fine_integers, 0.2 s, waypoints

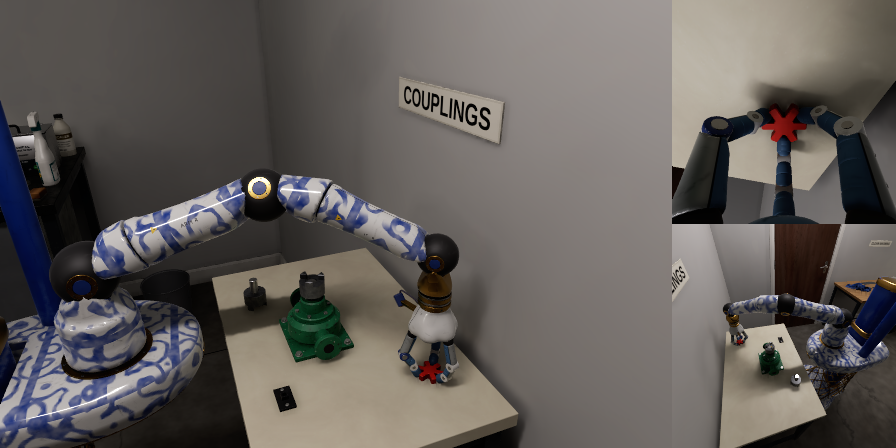R 647 -183 836, 0 0 -100, 98 -19 0, 35, tips 0 -25 147, 23 13 147, -22 12 147. Base. Camera 268 -832 1482, 27 87 -41, 95 -31 -3
64712,-18333,83568,24249,19969,-76,3471,0,-2508,14685,2282,1279,14661,-2152,1237,14714,0,0,0

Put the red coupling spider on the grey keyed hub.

64710,-18326,83574,24246,19968,-74,1674,0,-2215,14655,1782,1079,14661,-1509,849,14612,-5,-8,1
